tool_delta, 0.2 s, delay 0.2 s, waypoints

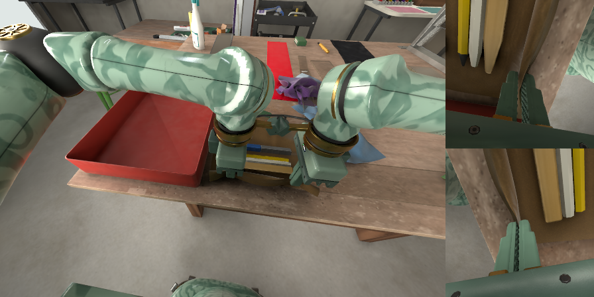R 167 316 159, -1 100 -4, 14 5 99, 2. L 20 316 182, 0 100 -3, -15 -3 -99, 7. Base. Head 8 52. Camera 365, 0 79 62, 100 0 0

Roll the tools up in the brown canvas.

R500515487502499500498 L500486487498500500499 B500500500 E501500
